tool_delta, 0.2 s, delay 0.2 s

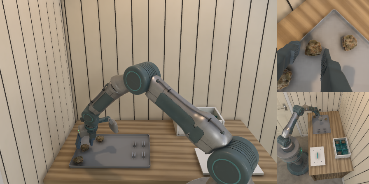R -273 706 1119, -19 91 38, 90 0 44, 55. Base. Camera 755, -1 35 94, 100 2 0

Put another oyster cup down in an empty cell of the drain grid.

R500498524500500500500 B500500500
